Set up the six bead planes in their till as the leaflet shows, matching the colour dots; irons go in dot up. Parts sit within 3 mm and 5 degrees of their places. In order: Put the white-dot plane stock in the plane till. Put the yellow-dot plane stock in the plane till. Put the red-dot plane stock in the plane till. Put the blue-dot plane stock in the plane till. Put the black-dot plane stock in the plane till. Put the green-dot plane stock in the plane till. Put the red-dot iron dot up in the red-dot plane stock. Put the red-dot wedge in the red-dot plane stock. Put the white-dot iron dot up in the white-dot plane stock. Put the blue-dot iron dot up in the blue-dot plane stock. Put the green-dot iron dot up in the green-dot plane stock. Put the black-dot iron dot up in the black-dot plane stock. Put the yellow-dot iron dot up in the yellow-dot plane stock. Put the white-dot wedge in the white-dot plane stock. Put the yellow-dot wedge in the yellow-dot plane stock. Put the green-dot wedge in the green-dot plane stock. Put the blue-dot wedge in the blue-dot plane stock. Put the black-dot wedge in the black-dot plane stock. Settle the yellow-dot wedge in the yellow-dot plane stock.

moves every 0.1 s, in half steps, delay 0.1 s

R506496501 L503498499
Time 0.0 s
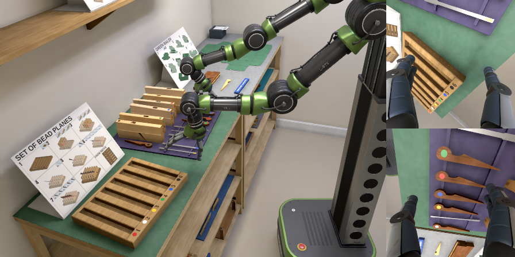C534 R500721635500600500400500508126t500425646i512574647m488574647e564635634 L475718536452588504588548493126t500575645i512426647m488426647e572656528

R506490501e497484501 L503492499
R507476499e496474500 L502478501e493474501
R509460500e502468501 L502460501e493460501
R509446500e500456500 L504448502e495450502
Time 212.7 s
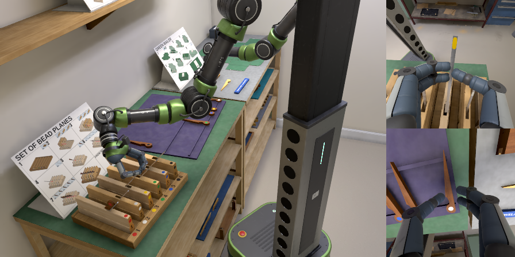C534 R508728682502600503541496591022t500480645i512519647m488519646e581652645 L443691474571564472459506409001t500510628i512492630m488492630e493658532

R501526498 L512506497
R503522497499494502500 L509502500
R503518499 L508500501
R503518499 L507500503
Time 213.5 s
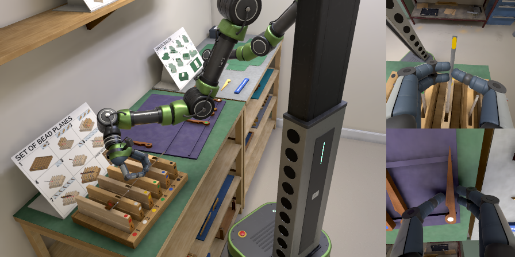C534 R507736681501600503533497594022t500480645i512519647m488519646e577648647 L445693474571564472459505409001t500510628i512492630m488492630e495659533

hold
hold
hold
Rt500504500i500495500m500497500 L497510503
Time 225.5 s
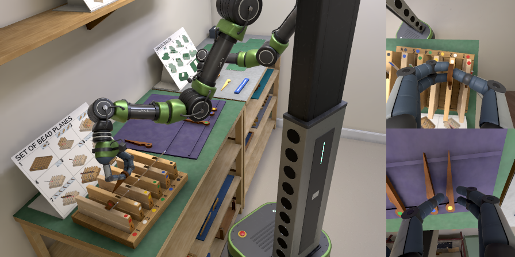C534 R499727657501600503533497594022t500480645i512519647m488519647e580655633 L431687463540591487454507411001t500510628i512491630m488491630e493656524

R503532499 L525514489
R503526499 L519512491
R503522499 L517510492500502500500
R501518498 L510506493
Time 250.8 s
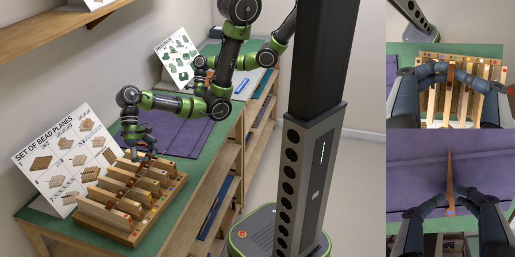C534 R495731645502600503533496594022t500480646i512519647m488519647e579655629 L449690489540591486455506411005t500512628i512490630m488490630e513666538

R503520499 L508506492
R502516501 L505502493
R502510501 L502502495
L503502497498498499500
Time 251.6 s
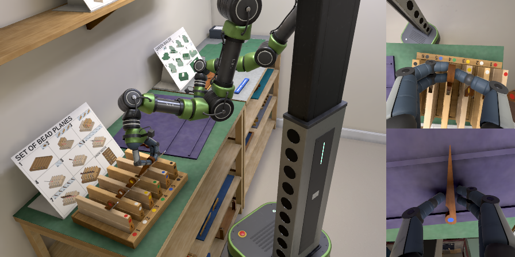C534 R495736645501600503533496594022t500480646i512519647m488519647e578655630 L450692488540590486456506411005t500512628i512490630m488490630e513666538

hold
hold
Rt500504500i500495500m500496500 L496510505t500491496m500509495
Rt500505500m500495500 L487522510t500494498i500507497m500507497
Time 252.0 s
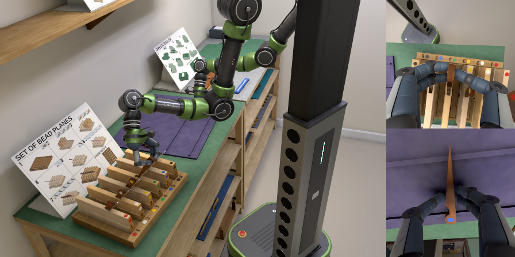C534 R495736645501600503533496594021t500481646i512518647m488519647e578655630 L450693488540590486456506411005t500512628i512490630m488490630e514666538

Rt500505500i500495500m500495500 L476536514499502502500t500496499i500505497m500505497
Rt500505500i500494500m500495500 L470544518t500496499m500504498
Rt500501500i500499500m500499500 L465550520498504504500t500497499i500504498
Rt500504498i500497498m500497498 L464550521t500497499i500503498m500503498
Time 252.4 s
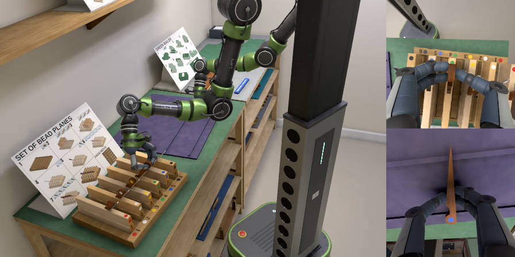C534 R495736645501600503533496594013t500484646i512515648m488515647e578655630 L444701491540590485455505411006t500513629i512490630m488490630e512666539

R503500499t500505497i500496498m500497498 L468546519499504502500t500498499
Rt500506498m500496499 L473538517
L482528512499502502500i500503498m500502498
L488518508m500502499
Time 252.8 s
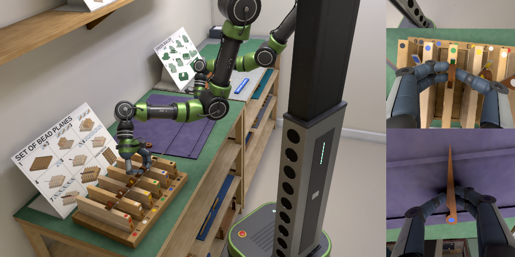C534 R495736645501600503533496594013t500485645i512515647m488515647e578655630 L438708494539591483453504412007t500514629i512490630m488490630e509665539

Ri500495499m500495499 L493512506
L496510505
L497506503i500502499
Lm500502499
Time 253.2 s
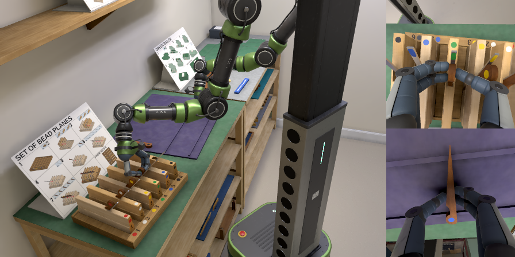C534 R495736645501600503533496594012t500485646i512514647m488515647e578655630 L437710495539591483453504412007t500514629i512490630m488490630e508665539

Lt500498499
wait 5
R501500498
hold
hold
hold
R502478501t500507498i500494498m500494498 L508502497t500496498
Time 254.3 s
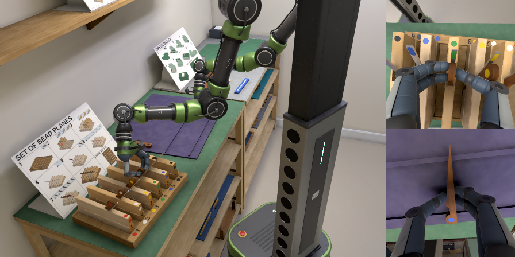C534 R495736645501600503533496594012t500485646i512514647m488515647e577655630 L437710495538591483453504412007t500514629i512490630m488490630e508665539

R501456498499500502500t500512495i500490496m500490496 L513504495t500493496i500505498m500504498
R498424490497500503500t500517492i500486494m500486494 L513504495t500489494i500508496m500507497
R493408475493504506500t500517492 Lt500492496i500506497m500505498
R479406449485508509500m500486494 Lt500498499i500502499m500502499
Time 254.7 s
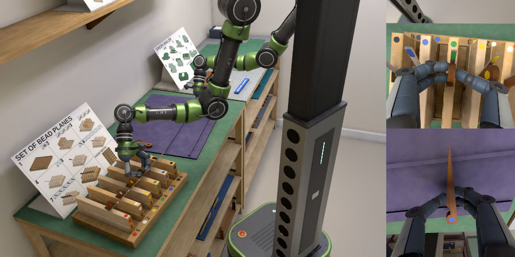C534 R494725644500600502534499594011t500486645i512514647m488514647e580657628 L438711495538591483453503412005t500512628i512490630m488490630e509665539

R465420421476512514500 Lt500502500i500499500m500499500
R454440401471514516500 Lt500503500i500498500m500497500
R449454392468516519500 Lt500504500i500496500m500496500
R448460390467516520500
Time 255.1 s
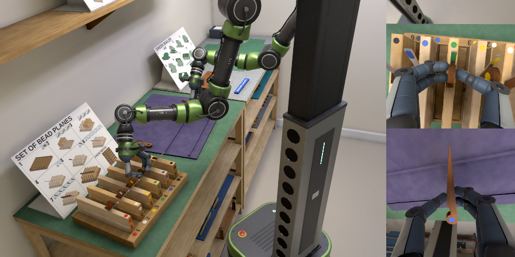C534 R486713628490599487541516590010t500486645i512514647m488514647e581658625 L438711494538591483453504412011t500516629i512488630m488488630e509665539

R446464389464516521500 L502494501
R446464389464516521500 L492470508
R446464389464518521500 L486442518505500502500t500505500i500495500m500495500
R448464390466518522500 L494422539520504509500t500505501i500494501m500494501
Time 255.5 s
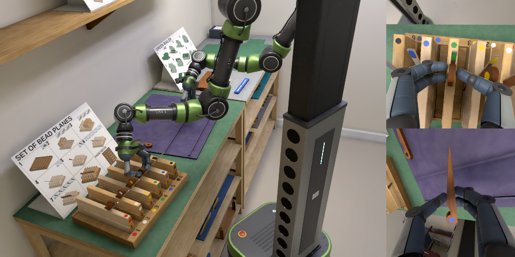C534 R477707610478593470545537581010t500486645i512514647m488514647e581658622 L437708495538591483453504412015t500518629i512486630m488486630e509665539

R448466390466518522500 L514418558537506516500m500494501
R449466388466518522500 L535424574550508524500
R449466388466518522500 L549434583560510528500i500498500
R449466388466518522500 L555440588564510528500
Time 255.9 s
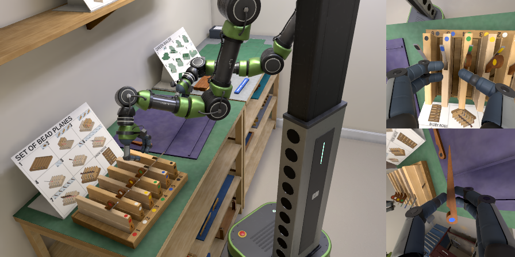C534 R465700587461580454547560565010t500486645i512514647m488514647e581659616 L440694508526596507447520417025t500522630i512480631m488480631e514666540

R447466387466518522500 L555444588564510528500
R445468386467518520500 L552446584563510526500
R444468388467518520500 L550450579559510526500
R447468392467518520500 L543458567550508520500
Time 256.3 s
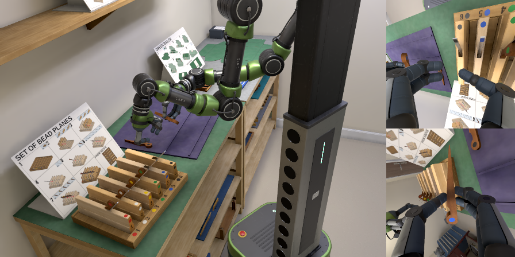C534 R454694567447564444544577545010t500486645i512514647m488514647e577657609 L449684524511591541437538432026t500522630i512479631m488479631e524668541

R452470396470516519500 L534470552539506515500
R459476414475514517500 L522494538525504509500
R470480434481512513500 L513516530513502506500
R484488462 L507530525
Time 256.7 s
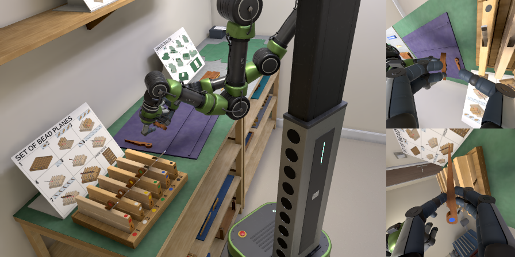C534 R446689550436548440539588528010t500486645i512514647m488514647e570652603 L453682532507583556432545442026t500522630i512479631m488479631e530669544

R496494483494504504500 L505534524
L507532525
L507530523t500496500i500504500m500504500
L506520516t500495500i500505500m500505500
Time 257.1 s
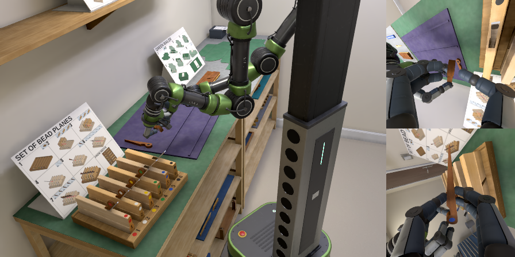C534 R445689548434545440538589525010t500486645i512514647m488514647e569651601 L453688537506582557432545442025t500522630i512480631m488480631e535669546

R503498499 Lt500495500i500505500m500505500
Rt500515493m500485493 Lt500495500i500505500m500505500
Lt500495500i500505500m500505500
Lt500495500i500505500m500505500
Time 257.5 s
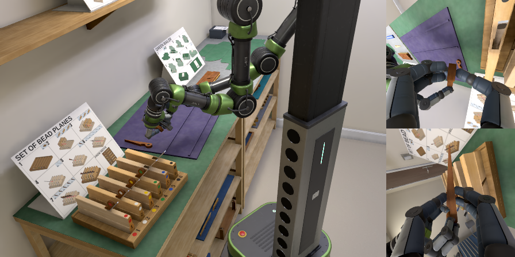C534 R445689548434545440538589525010t500486645i512514647m488514646e569651601 L453690538506582557432545442012t500515630i512486631m488486631e536669546

Lt500495500i500505500m500505500
Lt500499500i500501500m500501500
Lt500496497i500503498m500503498
Lt500492494i500506496m500506496
Lt500489492i500508495m500508495
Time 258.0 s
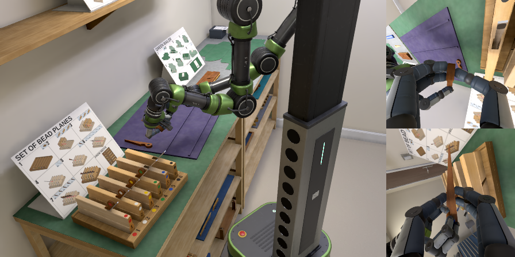C534 R445689548434545440538589525010t500486645i512513647m488514646e569651601 L453689538506582557432545442008t500513630i512488631m488488631e536669546

hold
Lt500490494i500508496m500508496
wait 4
R504498502
hold
hold
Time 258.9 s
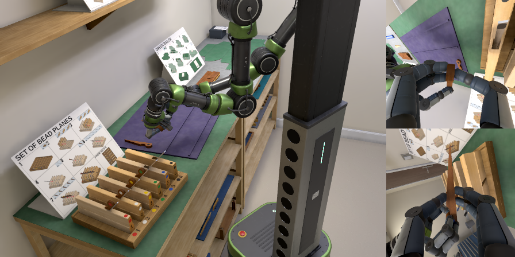C534 R445689548434545439538589525010t500486645i512513647m488514646e569651601 L453690538506582557432545442006t500512628i512488630m488489630e536669546

R504498500
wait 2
Rt500512496i500489496m500489496 Lt500489494i500509496m500509496
Rt500504499i500496499m500496499 Lt500488493i500509495m500510495
Rt500499500i500501500m500501500 Li500510495
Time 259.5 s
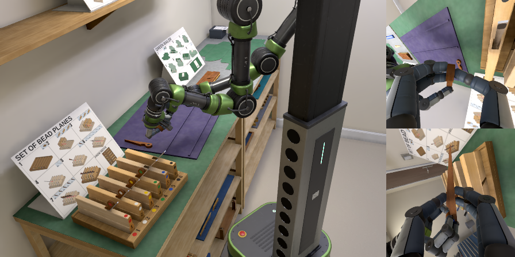C534 R445689548434545440538589525011t500486645i512514647m488514646e569651601 L453690538506582557432545442006t500512628i512488630m488489630e536669546

Rt500498500i500502500m500502500
Rt500497500i500503500m500503500
Rt500496500i500504500m500504500
hold
